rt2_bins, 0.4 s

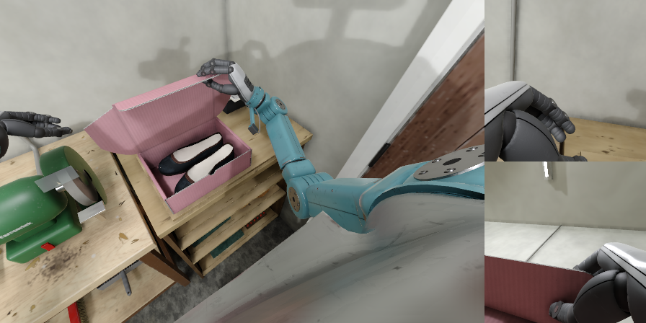R 570 -240 306, 66 75 1, -1 0 100, 0, tips 16 42 123, 21 56 126, 3 52 126. L 613 107 277, 31 -72 -62, -92 -40 0, 30, tips 15 -25 124, 21 -69 126, 4 -69 125. Base. Head -34 52. Camera 97 -42 582, 51 -35 -78, -56 -83 0

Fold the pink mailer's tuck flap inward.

0 132 128 110 132 77 123 255 127 127 128 128 127 128 129 127 128 128 128 128 128 128 128 176 128 128 128 128 128 128 128 128 128 128 128 128 128 128
